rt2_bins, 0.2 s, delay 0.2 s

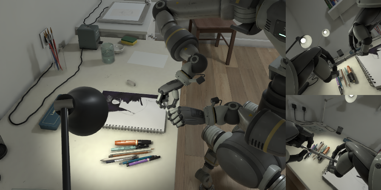R 537 -185 121, 32 25 -91, 84 -51 15, 0, tips 16 28 90, 18 45 92, 6 38 53, -9 36 47, -18 35 43. L 573 -116 129, 44 -51 -74, -68 35 -65, 1, tips 15 -28 90, 16 -46 92, 5 -38 53, -9 -36 47, -18 -35 42. Camera 1019 331 725, -47 -64 -61, -81 59 0

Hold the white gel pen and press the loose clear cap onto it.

0 129 131 128 128 128 128 254 129 130 127 129 126 127 128 128 128 128 128 128 128 128 128 127 125 128 128 128 128 255 128 127 127 128 130 126 128 128 128 128 128 128 128 128 128
